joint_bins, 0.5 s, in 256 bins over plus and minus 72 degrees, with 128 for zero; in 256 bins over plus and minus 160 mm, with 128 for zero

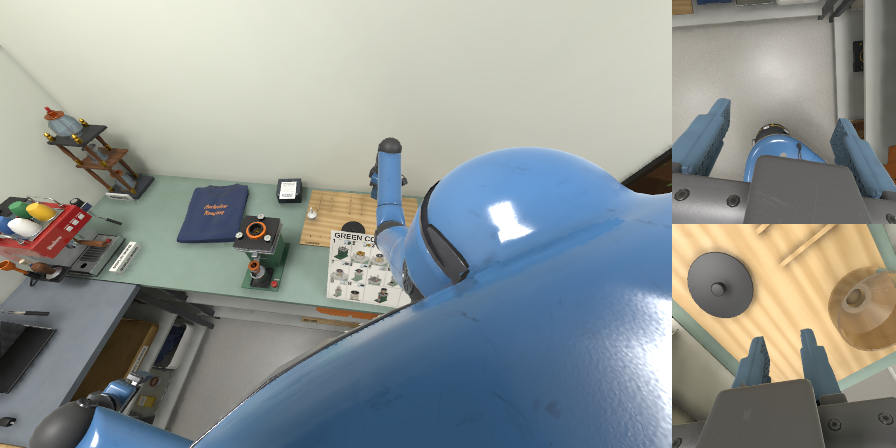R joints 42 33 75 3 -106 -61, 491 -576 1005, 5 2 -100, 33 -94 0, 31. L joints 30 -11 129 0 -98 0, 376 387 993, 29 18 -94, 50 -87 -1, 94. Torso joints 787. Base. Head -38 55. Camera 87 -44 1702, 45 -35 -82, -62 -79 0

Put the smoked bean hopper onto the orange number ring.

136 146 81 123 155 105 84 128 128 128 128 128 128 255 128 128 128 128 128 128
